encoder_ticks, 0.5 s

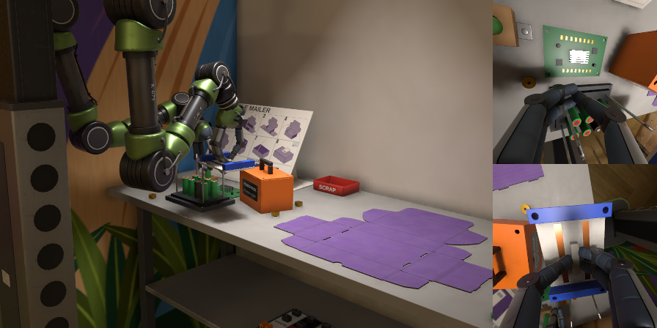R joints -16 -5 137 -14 -101 -161, 401 -151 971, -11 2 -99, -98 17 11, 6, tips 0 -10 145, 12 13 146, -12 13 146. L joints -2 9 99 61 -97 107, 513 63 892, 0 -34 -94, 0 -94 34, 0, tips 0 4 144, 12 -5 146, -12 -5 146. Torso joints 633. Base. Camera -584 -1236 1285, 68 70 -22, 72 -70 1
1866,1994,3609,1886,897,213,6,0,-10,145,12,13,146,-12,13,146,2025,2147,3175,2738,944,3261,0,0,4,144,12,-5,146,-12,-5,146,633,0,0,2048

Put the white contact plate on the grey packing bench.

1958,1873,3482,1880,1136,274,0,0,8,137,12,-4,139,-12,-3,139,2025,2148,3174,2738,944,3262,0,0,4,144,12,-3,145,-12,-3,145,634,0,0,2048
